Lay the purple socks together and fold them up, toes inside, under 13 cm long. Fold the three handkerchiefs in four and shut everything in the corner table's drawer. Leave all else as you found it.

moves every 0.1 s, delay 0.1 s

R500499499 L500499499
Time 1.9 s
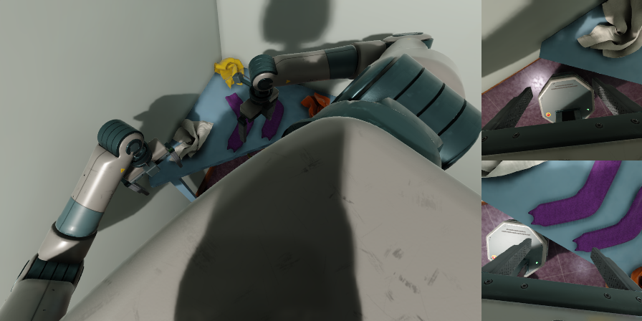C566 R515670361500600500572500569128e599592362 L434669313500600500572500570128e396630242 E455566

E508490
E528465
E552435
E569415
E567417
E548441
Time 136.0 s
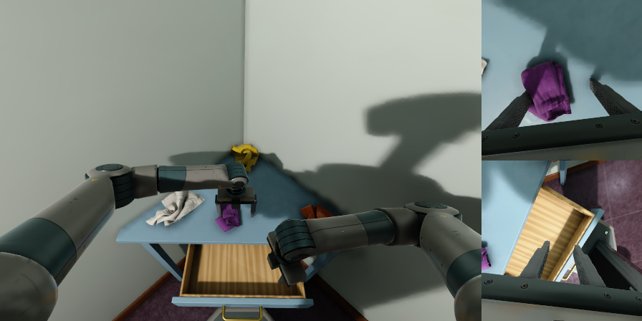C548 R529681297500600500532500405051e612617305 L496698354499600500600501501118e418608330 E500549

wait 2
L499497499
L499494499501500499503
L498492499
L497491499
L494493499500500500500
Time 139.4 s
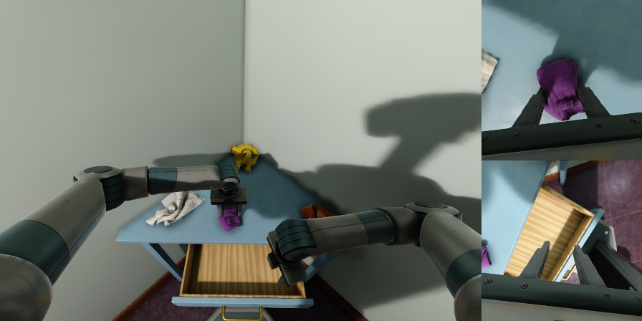C548 R529680297500600500532500405051e612617305 L490699354500600500600500501061e412608328 E500549

L499500499500500500490
hold
hold
L499500499500500500490
L499500499500500500490
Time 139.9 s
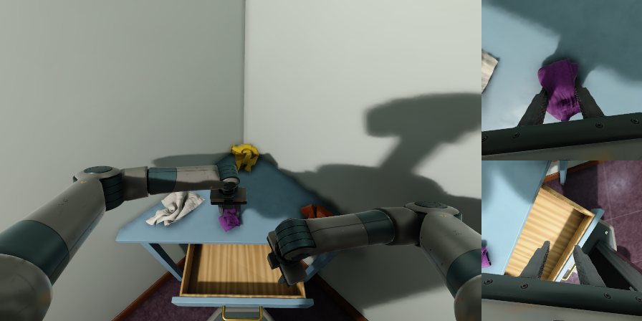C548 R529680297500600500532500405051e612617305 L489699354500600500600500501042e412608328 E500549

L499500499500500500494
hold
hold
hold
L499500499500500500490
hold
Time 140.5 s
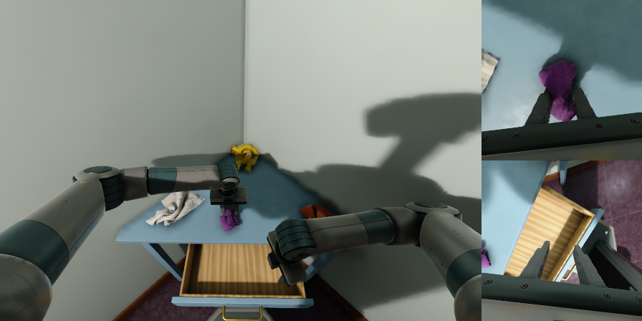C548 R529680297500600500532500405051e612617305 L489699354500600500600500501027e412608328 E500549

L499500499500500500497
hold
L500500499500500500497
hold
hold
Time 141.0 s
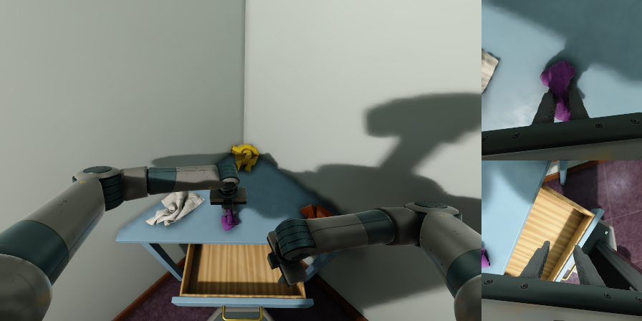C548 R529680297500600500532500405051e613617305 L489699354500600500600500501022e412608328 E500549

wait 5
L499497499
L499494499
L499489498
L499484498
L498480498
L498477498
L498477498
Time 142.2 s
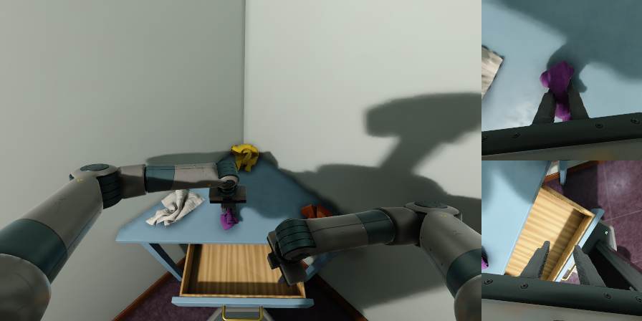C548 R529680297500600500532500405051e612617305 L489694354500600500600500501022e410605329 E500549

L498478497
L498482498
L499486497
hold
hold
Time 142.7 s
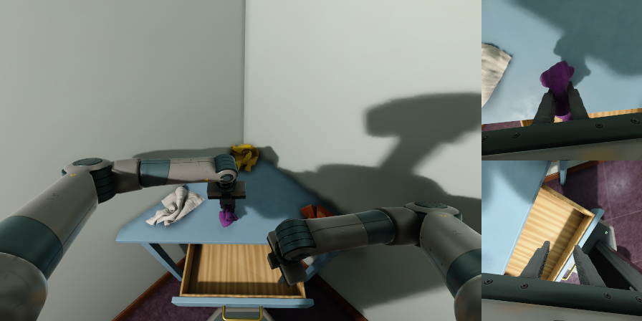C548 R529680297500600500532500405051e613617305 L488687353500600500600500501022e408602330 E500549

hold
hold
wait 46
L498498495
L496498489
L492497480
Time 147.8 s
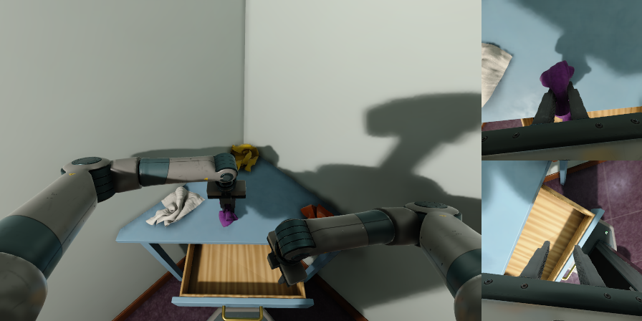C548 R529680297500600500532500405051e612617305 L488686352500600500600500500022e407602330 E500549

L489497471500501500500
L487497464
L485497459
L484497457500501500500
L483498458
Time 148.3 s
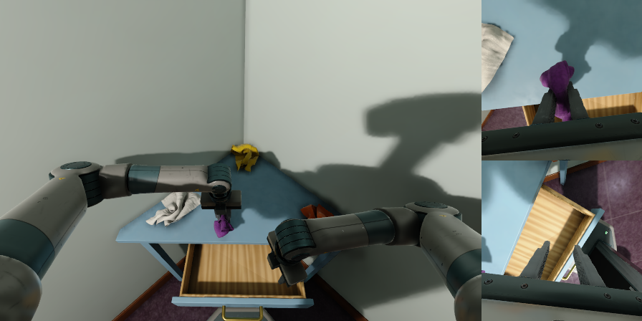C548 R529680297500600500532500405051e613617305 L483685340500600500600500500022e400604326 E500549

L483499459
L482501460
L480503459499501500500
L477506459
L476508458
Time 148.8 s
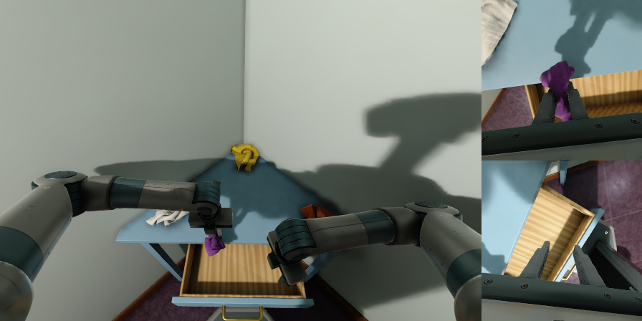C548 R529680297500600500532500405051e613617305 L476686324501600500600499498022e392606321 E500549

L476510459500501500500
L478512463
L480513466
L484514474
L487516480499501501500
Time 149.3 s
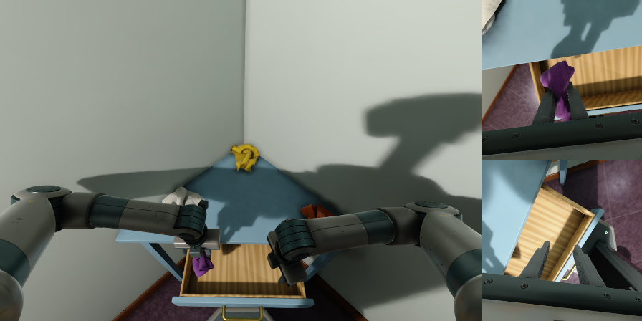C548 R529680297500600500532500405051e613617305 L467691311501600500600499498022e384609313 E500549

L492519488
L495522494
L497528497500500500500
L498533499
L499537499
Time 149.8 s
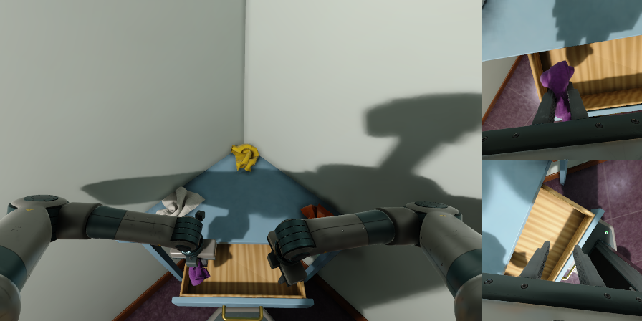C548 R529680297500600500532500405051e613617305 L465700308500600499600500497022e383613309 E500549

L499538499
L500537499
L499534499
L499527499
L499520500
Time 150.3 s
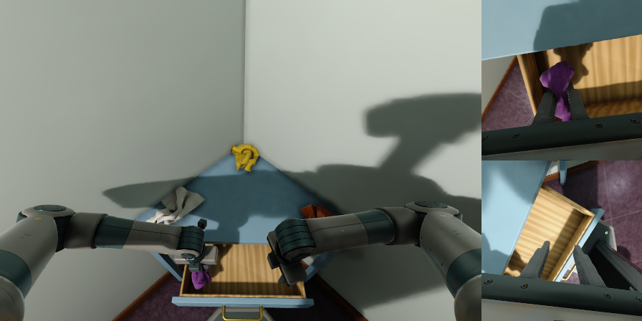C548 R529680297500600500532500405051e613617305 L464714308500600499600500497022e385618306 E500549

L500511499
hold
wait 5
L501499500
hold
hold
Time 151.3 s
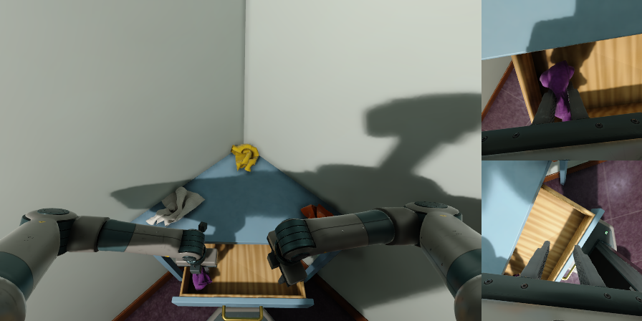C548 R529680297500600500532500405051e613617305 L465717308500600500600500497022e386619305 E500549

hold
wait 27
L500502499
L500504499
L501508499
L501511499
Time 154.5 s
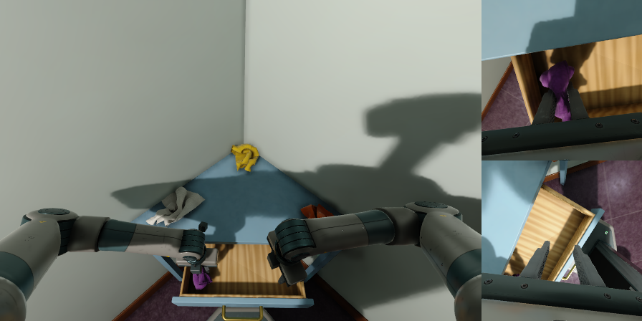C548 R529680297500600500532500405051e613617305 L465719308500600500600500497022e386620305 E500549

L501514499
L501515499
L501513499
L501510499
hold
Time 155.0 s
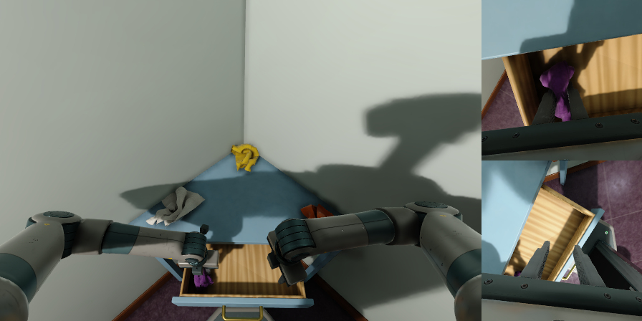C548 R529680297500600500532500405051e613617305 L465724308500600500600500497022e388622304 E500549

hold
hold
hold
L500500499500500500510
hold
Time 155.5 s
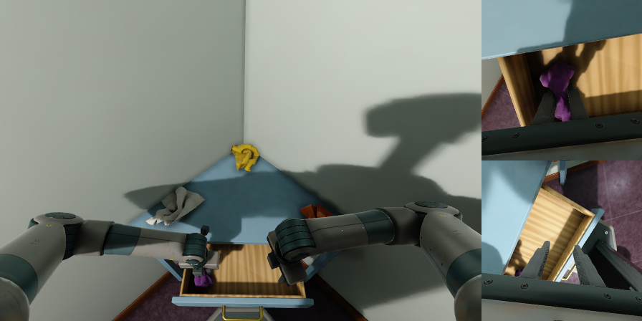C548 R529680297500600500532500405051e613617305 L465725308500600500600500497032e388622304 E500549

hold
L500499500500500500497
hold
L500499500501500500509
hold
L500499499
L500499499500500500500
hold
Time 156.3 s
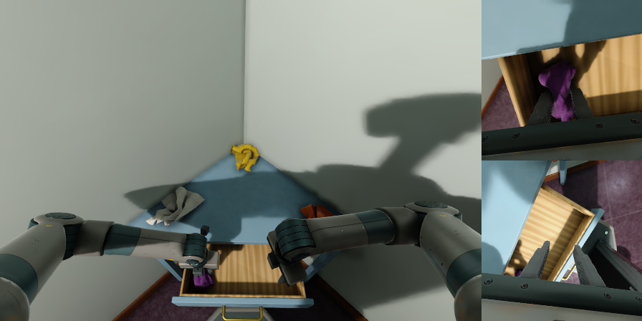C548 R529680297500600500532500405051e613617306 L465725308500600500600500497031e388622304 E500549

hold
hold
L501499499500500500522
L502499499
L502499499500500500521
L503499499
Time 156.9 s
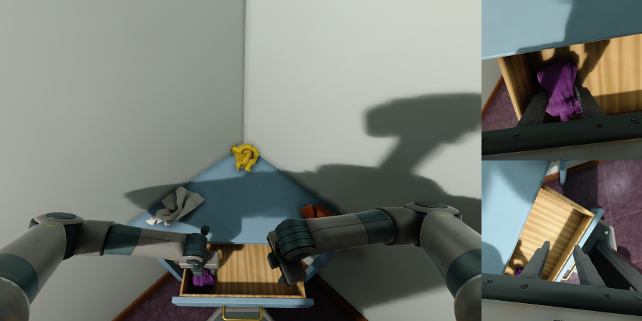C548 R529680297500600500532500405051e613617305 L466725308500600500600500497075e388623304 E500549

L503499499500500500510
hold
hold
hold
L500497499
L500493499
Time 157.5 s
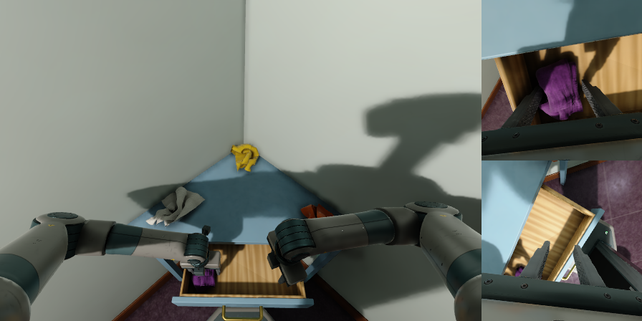C548 R529680297500600500532500405051e613617305 L466724308500600500600500497085e389623304 E500549

L500487499
L500479500
L500472500
L500466500
L500463499
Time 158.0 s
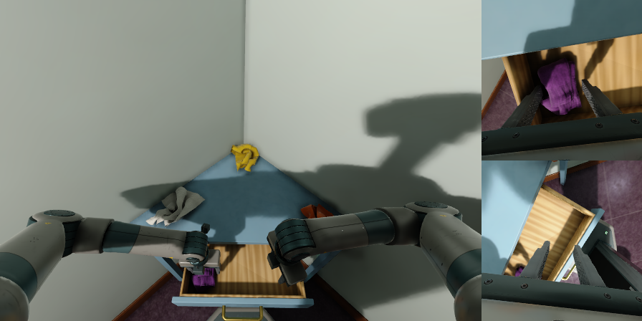C548 R529680297500600500532500405051e613617305 L466718308500600500600500497085e387620306 E500549

L500461499
L500462499
L500464499
L500470499
L500476499
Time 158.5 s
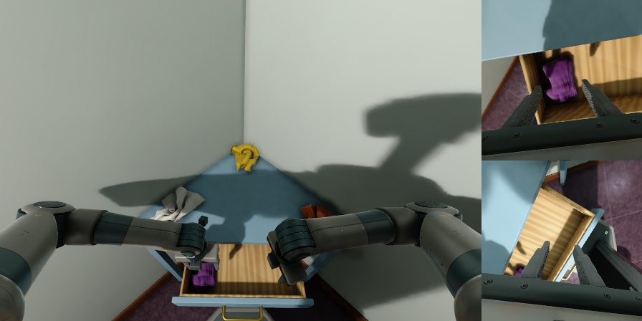C548 R529680297500600500532500405051e613617305 L466704308500600500600500497085e384614309 E500549

L500484499
hold
hold
hold
hold
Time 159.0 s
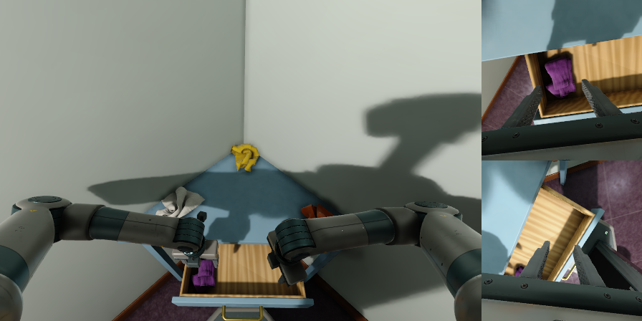C548 R529680297500600500532500405051e613617305 L466699308500600500600500497085e384613310 E500549

L500500502501500500491
L500502506503500500470
L499504512505500500500
L499507517506500500479
L498509521508500500500
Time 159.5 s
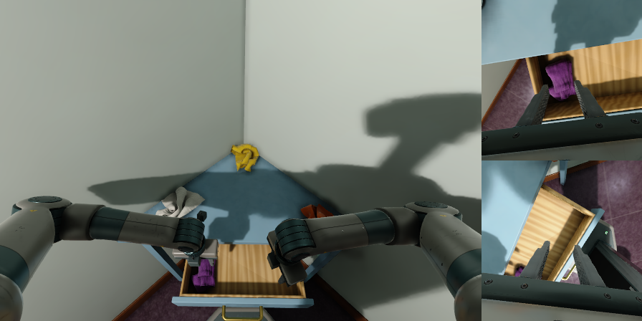C548 R529680297500600500532500405051e613617305 L466700311500600504600500497033e384613310 E500549

L498511523509500500490
L498512523509500500500
L499513522509500500500
L500514519508500499500
L500515515508500500500
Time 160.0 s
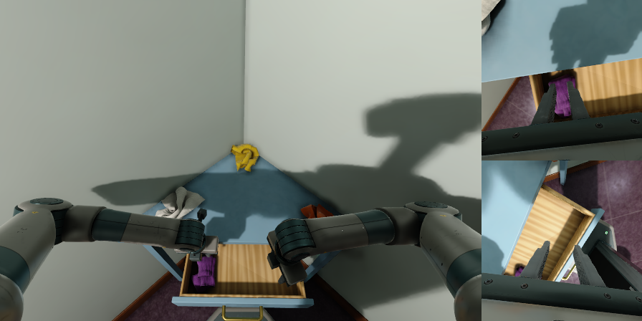C548 R529680297500600500532500405051e613617305 L466705320500599515600500497023e384615309 E500549

L500517512507500500500
L500520510507500500500
L500522509506500500500
L500522508
L501523506503500499500
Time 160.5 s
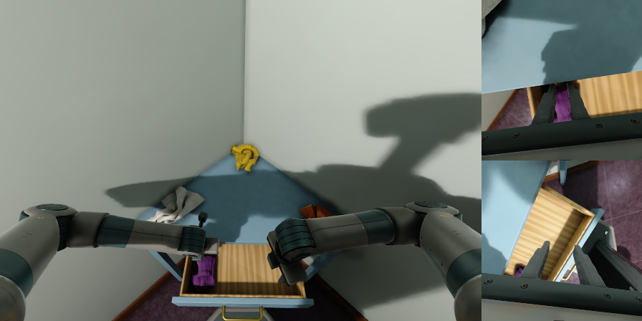C548 R529680297500600500532500405051e613617305 L466713324500597523600500497023e386618306 E500549

L500524505
L500522503
L500518502
L500512500500500500500
L500506498
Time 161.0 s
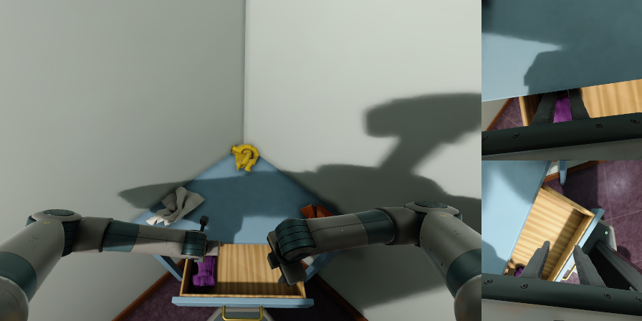C548 R529680297500600500532500405051e613617305 L466721326501597524600500497023e388621305 E500549

L500502496498500500500
L500500493497500500500
L500499491496500500500
L500499489495500500500
L500498487494500500500
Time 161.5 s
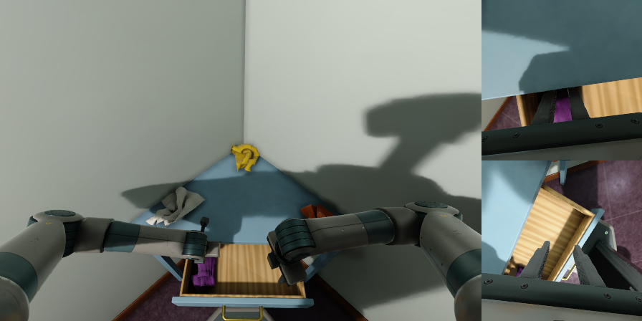C548 R529680297500600500532500405051e613617305 L466722324501598520600500497023e388621305 E500549

L500498486494500500500
L500498485493500500500
L500498485493500501500
L500498486493500501500
L500498486494500500500
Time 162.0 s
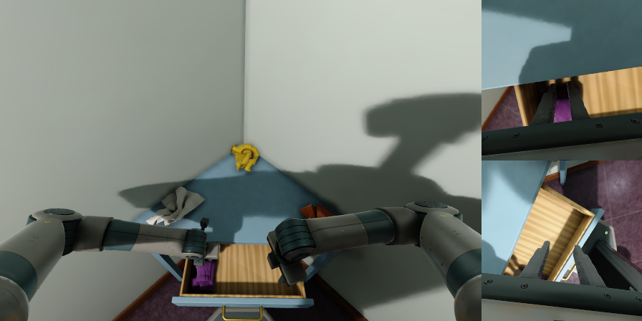C548 R529680297500600500532500405051e613617305 L466721319500599512600500497023e388620306 E500549

L500498487494500500500
L500498487495500500500
L500497488495500500500
L500496489496500500500
L499494490496500500500
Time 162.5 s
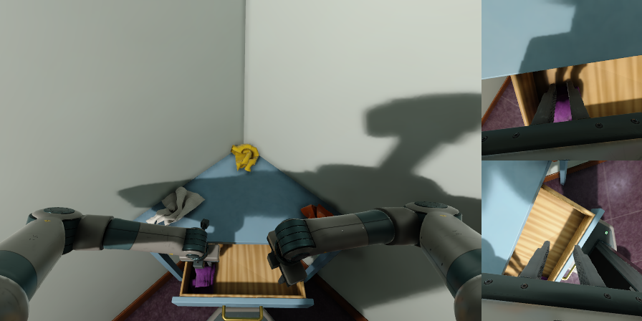C548 R529680297500600500532500405051e613617305 L466720314500600504600500497023e388620306 E500549

L499491492497500500503
L499487495
L500483499498500500505
L500479501498500500500
L500475502498500500517
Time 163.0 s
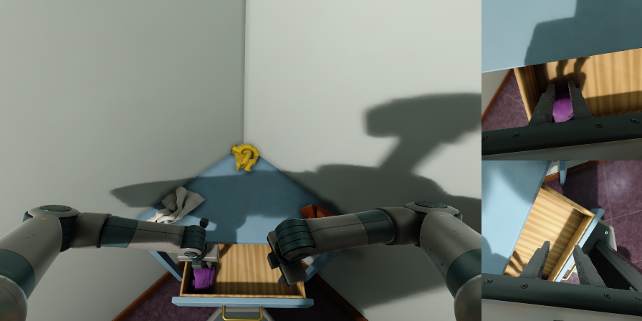C548 R529680297500600500532500405051e613617306 L466716312500600501600500497029e386618307 E500549

L501470501
L501466501499500500525
L501463499
L501462499500500501513
L501466499
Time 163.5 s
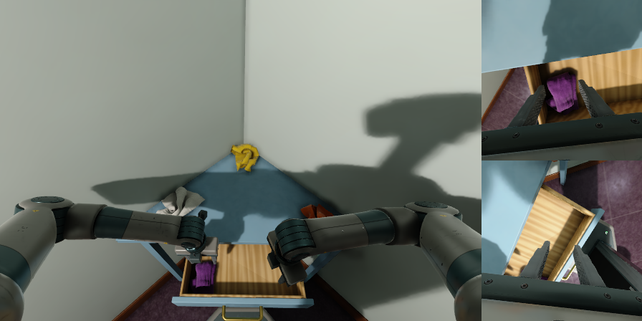C548 R529680297500600500532500405051e613617305 L466703313501600500600499497084e384612310 E500549

L501473499
L500483499500500500500
hold
hold
hold
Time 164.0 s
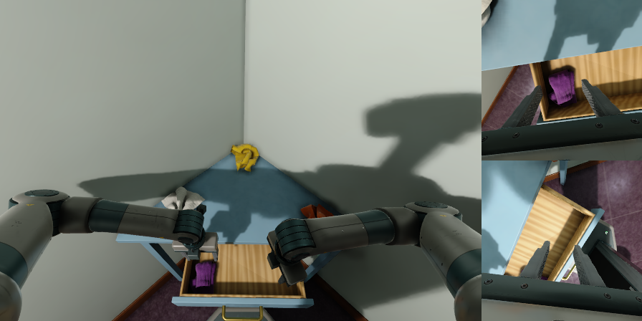C548 R529680297500600500532500405051e613617305 L466696313500600500600500497084e383610312 E500549

hold
Le500506494
L501499500e499515485
Le498523476
Le498528471
Le500530469
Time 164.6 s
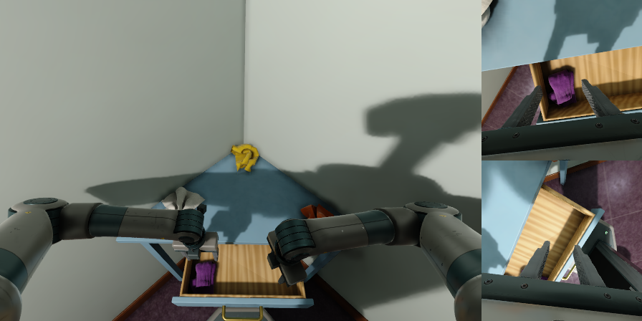C548 R529680297500600500532500405051e613617305 L466696313500600500600500497084e383616306 E500549

Le501530468
Le503530467
L500500499e505529467
Le507529467
Le509529467
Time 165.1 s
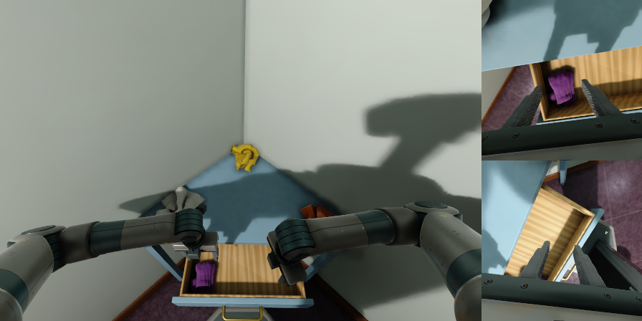C548 R529680297500600500532500405051e613617305 L466696313500600500600500497084e384627294 E500549

Le509523473
hold
hold
L500499499
hold
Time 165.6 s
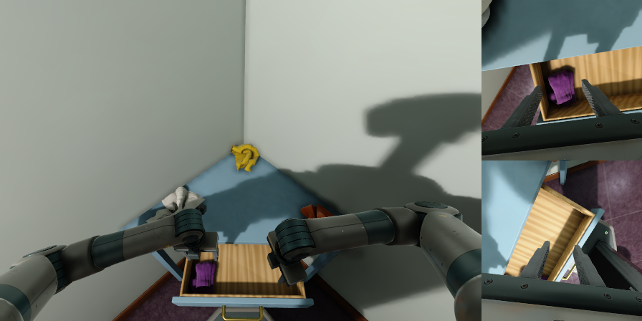C548 R529680297500600500532500405051e613617305 L466696313500600500600500497084e386633287 E500549

hold
R499498503500499500500 L497498499
R498497508500498500500 L493498499500499500497
R495495517501495500500 L487496499500498500500
R493494525500493500500 L481494498500497500496
R490492533500489500500 L474492497500496500500
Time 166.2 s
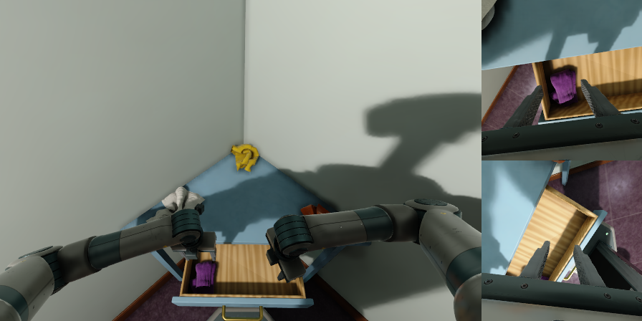C548 R528679302500600500536500407051e612615308 L463696313500600500600500499077e383631286 E500549

R488491540500487500500 L468490497500496500495
R485490545500485500500 L464489497500495500500
R484489549501484500500 L461488497500495500495e467481484
R482489550500483500500 L460488497500494500500
R482490549500483500500 L459488497500494500496
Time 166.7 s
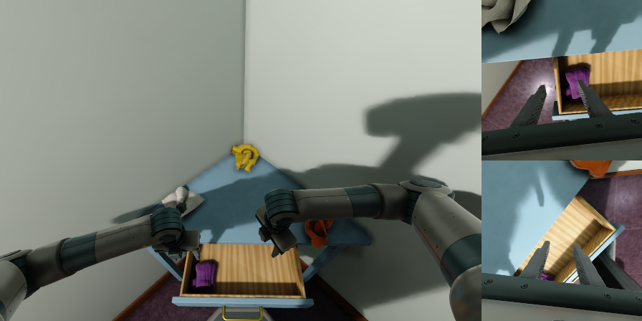C548 R523676319500600500553500415051e607607318 L449691312500600500600500505067e371624280 E500549

R481492545500483500500 L461488497500494500500
R480494541501483501500 L463488497500495500500
R478496537501483501500 L467489497500495500500
R475498534501482501500 L471491498500496500496
R469499532500480500500 L478493498500497500500
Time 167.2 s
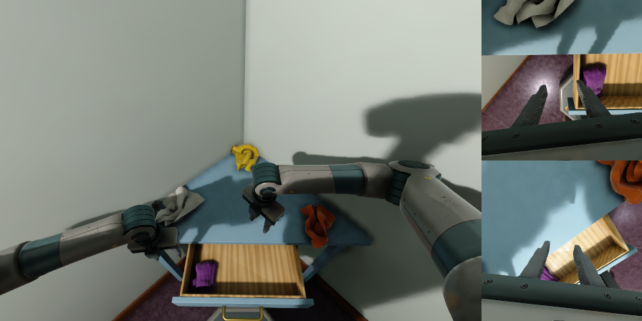C548 R515674336500600500571500430051e599601326 L435687312501600500599499512059e359615274 E500549

R464500533500479500497 L485495498500498500500
R458500533500477500500 L491496499
R455500533501476500500
R451500532501475501500
R449500531501474501500
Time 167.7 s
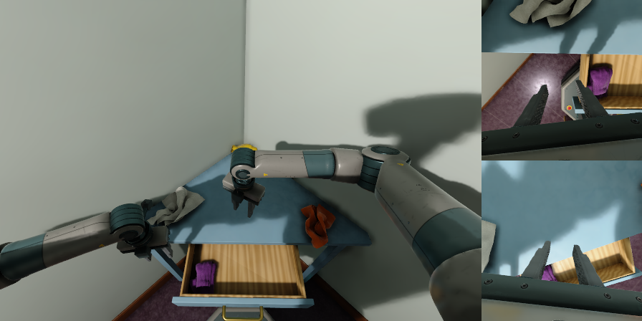C548 R497674350500600500591500458048e582597334 L431686311501600500599499514059e356611272 E500549

R448500530501474501500
R447500529501474500500
R448499528501475500500
R449499526501477500497
R453499523501478501500
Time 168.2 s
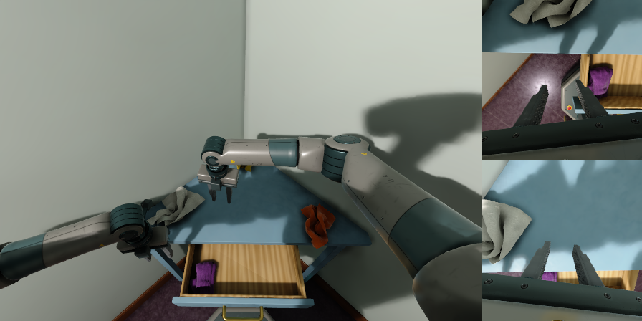C548 R479675361500600500599499488047e559593338 L431686311501600500599499514059e356611272 E500549

R457499521501480501500
R463500517501483501500
R468500514501485501500
R476499510500489500500
R484499507501492500500
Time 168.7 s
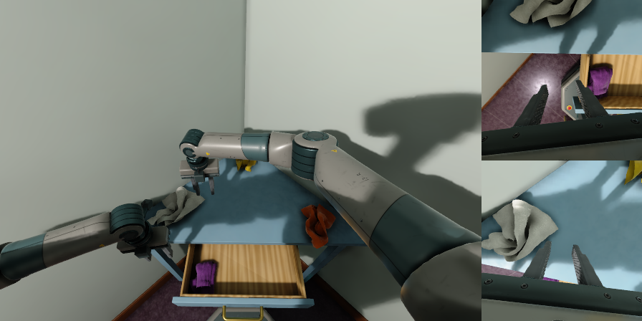C548 R464675368500600500599500511045e542590338 L432686311501600500599499514059e357612272 E500549

R491499504
hold
hold
hold
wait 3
R502498499
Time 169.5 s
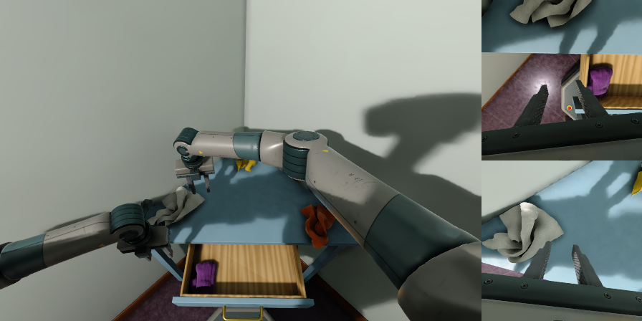C548 R461675369500600500599500514045e539590338 L432686311501600500599499514059e357612273 E500549

hold
hold
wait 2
R502499499500501500500 L500499500500498501500
R502499500500502500500 L500498501500495501497
R503499500500505500500 L499497504500491500500
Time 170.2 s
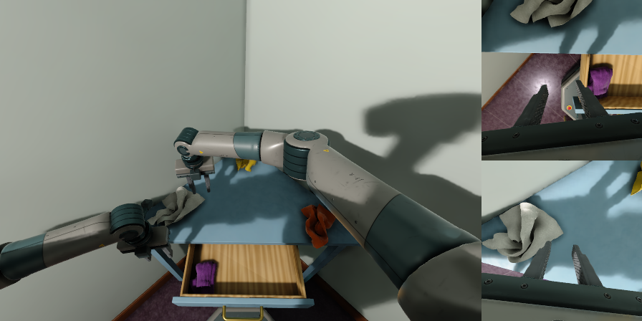C548 R462675369500600500599500514045e539589338 L431686312500600500599500516057e357612273 E500549

R504500501500507500500 L498496506499487500496
R506500502500510500500 L497495508499483500500
R507501503500512501497 L496494511499479500497
R508501503500514501500 L496493512499477500500
R509501503500515500500 L496493513499475500497
